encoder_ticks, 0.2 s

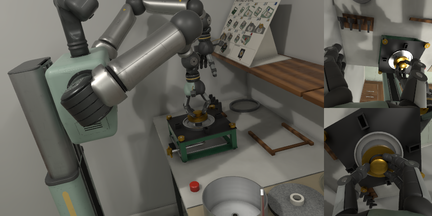R joints 114 -10 -111 87 -67 24 23, 461 117 962, 1 -2 -100, -96 27 -1, 37, tips 0 -26 145, 23 19 145, 0 28 147, -23 20 145. L joints 137 29 -138 91 -69 39 -126, 576 270 1091, 0 0 -100, 4 -100 0, 126, tips 0 87 138, 23 -85 140, 0 -86 140, -23 -85 140. Torso joints 717. Base. Camera 191 -912 1448, 10 92 -38, 97 -18 -17
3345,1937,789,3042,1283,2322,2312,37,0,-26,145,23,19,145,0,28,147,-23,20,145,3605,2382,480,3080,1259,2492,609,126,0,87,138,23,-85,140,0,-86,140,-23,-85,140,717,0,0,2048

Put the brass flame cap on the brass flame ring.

3344,1938,788,3044,1284,2320,2312,22,0,-19,143,23,19,145,0,16,144,-23,20,145,3604,2382,480,3080,1259,2492,609,126,0,87,138,23,-85,140,0,-86,140,-23,-85,140,717,0,0,2048
